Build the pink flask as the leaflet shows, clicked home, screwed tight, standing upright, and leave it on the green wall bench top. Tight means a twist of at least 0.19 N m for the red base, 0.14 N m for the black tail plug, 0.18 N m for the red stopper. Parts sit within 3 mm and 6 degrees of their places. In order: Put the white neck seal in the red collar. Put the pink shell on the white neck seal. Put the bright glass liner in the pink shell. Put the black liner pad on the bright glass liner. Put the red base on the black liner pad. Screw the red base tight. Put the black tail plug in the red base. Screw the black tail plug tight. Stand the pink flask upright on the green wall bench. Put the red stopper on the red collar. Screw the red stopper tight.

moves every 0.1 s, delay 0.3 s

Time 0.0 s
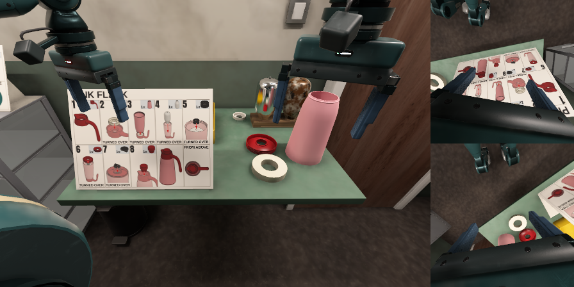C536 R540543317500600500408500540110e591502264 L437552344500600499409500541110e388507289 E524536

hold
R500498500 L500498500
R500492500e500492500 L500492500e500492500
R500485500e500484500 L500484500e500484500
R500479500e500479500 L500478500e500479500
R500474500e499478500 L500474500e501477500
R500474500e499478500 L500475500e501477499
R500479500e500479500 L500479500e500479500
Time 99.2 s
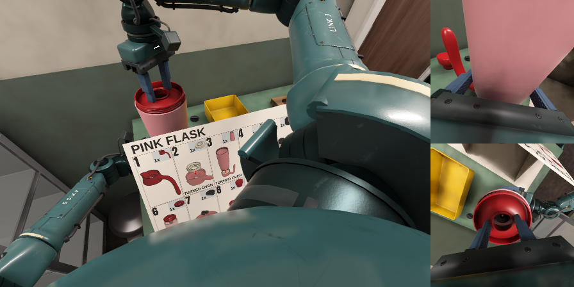C548 R465569351500600500453500412051e540521354 L468619353575521563565500424106e426581248 E449548

hold
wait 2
R500500500500522499500
R500500500500544500500
R500500500501551500500e501496499
R500500500501551500500
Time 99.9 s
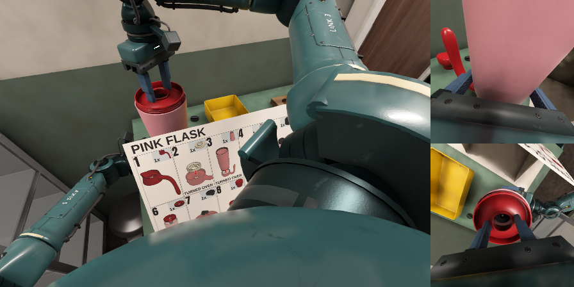C548 R465569350500600500449500414051e540521354 L468619353575521563565500424106e426581248 E449548

R501500500501551500500
R501500501501552500500e500494498
R501500501500551499500
R500500500500551499500
R501500500501551499500e500494498
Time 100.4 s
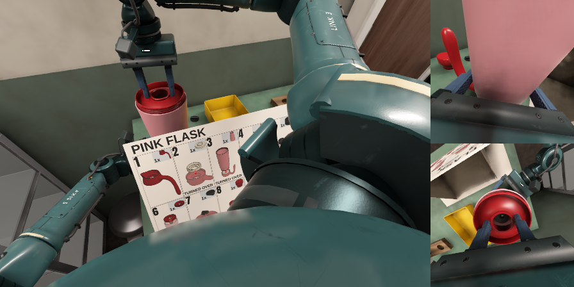C548 R465569350500600500401500484051e540520354 L468619353575521563565500424106e426581248 E449548

R501500500500551499500
R501500500500552500500
R501500500500552500500e500494498
R501500500500552500500
R500500500500551499500
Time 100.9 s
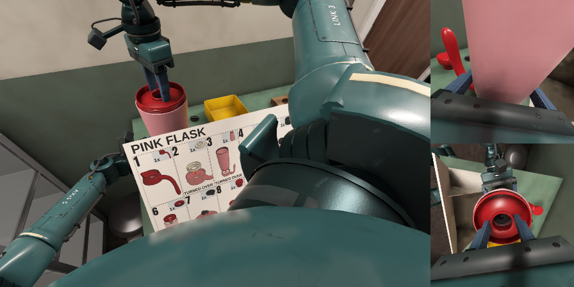C548 R465569351500600500440500580051e540517353 L468618353575521563565500424106e426581248 E449548

R500500500500551499500
R501500500501552500500e500492497
R501500500501551500500
R501500500501551500500
R500500500501551499500
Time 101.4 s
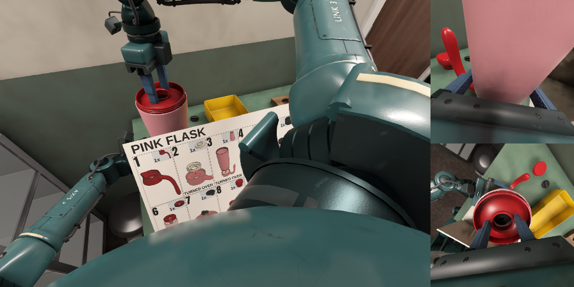C548 R465569351500600500525500597051e540515352 L468618353575521563564500424106e426581248 E449548

R500500500500551499500
R501500500500552499500
R501500499501551499500
R501500499501551499500
R501500499500551499500e499502501
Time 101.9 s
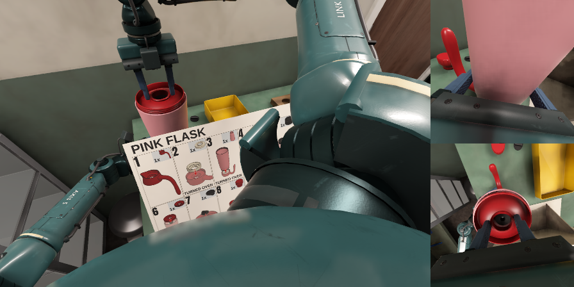C548 R465570351499600500597501523051e540512351 L468619353575521563565500424106e426582248 E449548

R501500500500551499500
R500500500500548500500
R500500499500530500500
R500500499500510500510
R500500500499501500508
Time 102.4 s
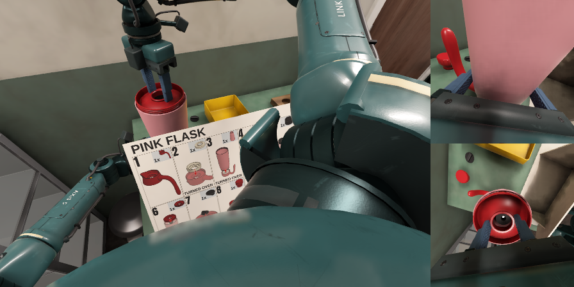C548 R465570351500600500573500432051e540512351 L468619353575521563565500424106e426582247 E449548

hold
R500500500500500500500
R500500500500496500500
R500500500500477500500
R500500500500457500500
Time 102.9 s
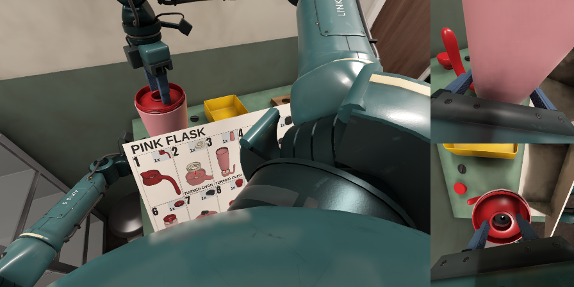C548 R465570351500600500560500420059e540511351 L468619353575521563565500424106e426581248 E449548

R500500500500449500500
R500501500500447500500
R500500500500446500500
R500500500500447500500e499502501
R500500500500447500500
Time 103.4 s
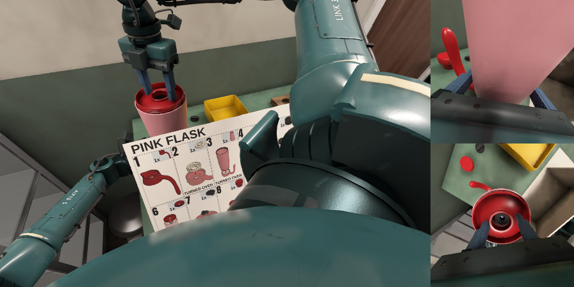C548 R465570350500600500596500473059e540514352 L468619353575521563565500424106e426581248 E449548

R500500500500447500500
R500500501500447500500
R500500500500447499500e499503501
R500500500500447499500
R499500500500446500500
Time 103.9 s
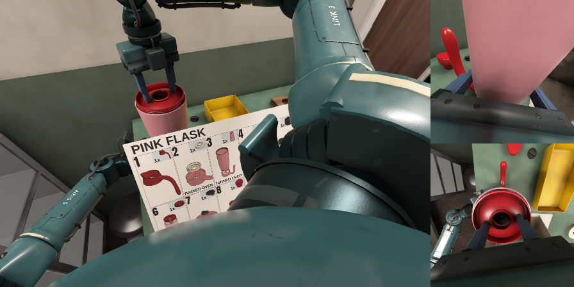C548 R465570351500600500573500568059e540517353 L468619353575521563565500424106e426582248 E449548

R500500500499447500500e500503501
R500500500499447500500
R500500500500447500500
R500501500500447500500
R500500500500447500500e500501500
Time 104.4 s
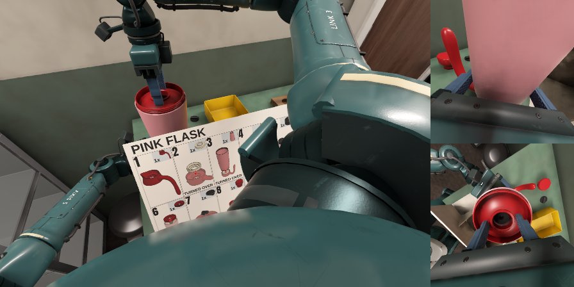C548 R465570351500600500480500598059e540519353 L468619353575521563565500424106e426582248 E449548

R500500500500451500500
R500500500500470500500
R500500500500490499500
hold
R500500500500500500460
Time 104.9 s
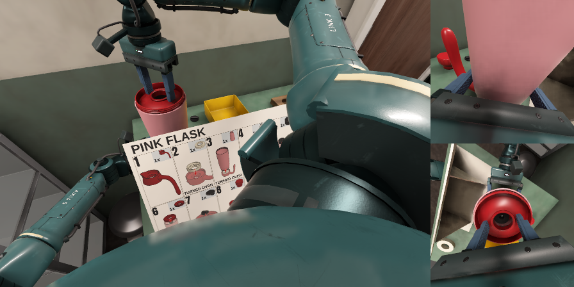C548 R465570351500600500409500541059e540521354 L468619353575521563565500424106e426581248 E449548

R500500500500500500460
R500500500500500500460
R500500500499500500460
R501500500499504500490
R501501499500523500490
